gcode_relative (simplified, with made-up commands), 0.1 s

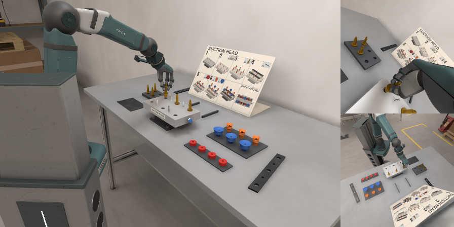R 453 -312 128, 0 0 -100, 76 -65 0, 3, tips 15 37 124, 24 54 125, 6 56 126. Base. Camera -639 -385 511, 90 4 -43, 4 -100 -1

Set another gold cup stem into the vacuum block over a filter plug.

G91 G1 X0.0 Y-0.5 Z-1.8 A0.0 B0.0 C0.0 S0.0
